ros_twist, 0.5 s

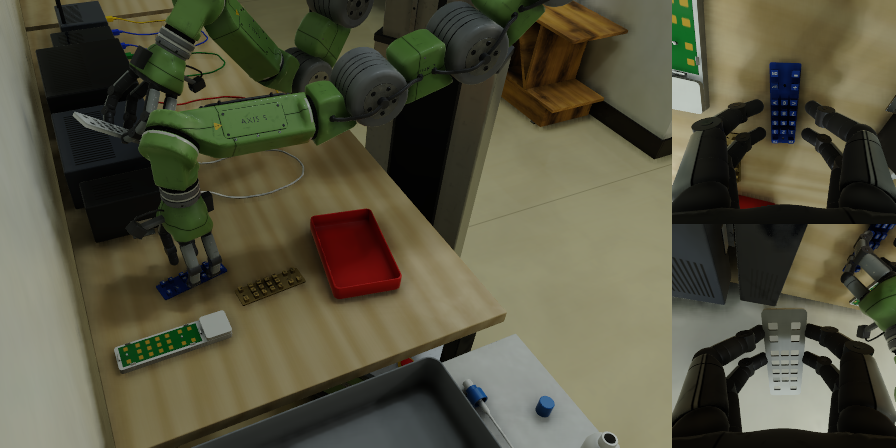R 483 -328 991, 63 -21 -75, 30 95 0, 39, tips 19 -26 145, 18 28 146, -18 28 146, -18 -27 145. L 544 -172 813, 0 0 -100, -40 -91 0, 46, tips 18 31 147, 18 -31 146, -18 -30 146, -18 30 147. Base. Camera 1076 356 1555, -67 -33 -66, -48 88 4

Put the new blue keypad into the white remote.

right_twist: {linear: {x: 0.000, y: 0.000, z: 0.000}, angular: {x: 0.00, y: 0.00, z: 0.00}}
right_gripper: {position: 0.024}
right_thumb: {thumb_x: 0.000, thumb_y: 0.000, thumb_z: 0.000}
right_index: {index_x: 0.000, index_y: 0.000, index_z: 0.000}
right_middle: {middle_x: 0.000, middle_y: 0.000, middle_z: 0.000}
right_ring: {ring_x: 0.000, ring_y: 0.000, ring_z: 0.000}
left_twist: {linear: {x: 0.000, y: 0.000, z: -0.030}, angular: {x: 0.00, y: 0.00, z: 0.00}}
left_gripper: {position: 0.044}
left_thumb: {thumb_x: 0.000, thumb_y: -0.003, thumb_z: 0.000}
left_index: {index_x: 0.000, index_y: 0.003, index_z: 0.000}
left_middle: {middle_x: 0.000, middle_y: 0.000, middle_z: 0.000}
left_ring: {ring_x: 0.000, ring_y: -0.003, ring_z: -0.001}
cmd_vel: {linear: {x: 0.000, y: 0.000}, angular: {z: 0.000}}
